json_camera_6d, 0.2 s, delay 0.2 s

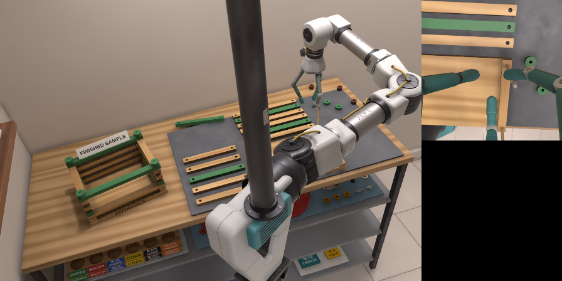R 378 -150 1537, 9 73 68, 97 8 -21, 39, tips 0 -26 200, 22 13 200, -23 13 200. Base. Camera 1144, -11 -74 -66
{"arm": {"position": [0.378, -0.150, 1.537], "rotation": [0.209, -0.679, 0.703, 0.974, 0.078, -0.215], "gripper": 0.039, "thumb": [0.000, -0.026, 0.200], "index": [0.022, 0.013, 0.200], "middle": [-0.023, 0.013, 0.200]}, "base": [0.000, 0.000, 0.000]}

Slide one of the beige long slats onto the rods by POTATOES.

{"arm": {"position": [0.319, -0.161, 1.638], "rotation": [0.622, -0.574, 0.533, 0.776, 0.366, -0.513], "gripper": 0.038, "thumb": [0.000, -0.026, 0.200], "index": [0.022, 0.013, 0.200], "middle": [-0.023, 0.013, 0.199]}, "base": [0.000, 0.000, 0.000]}
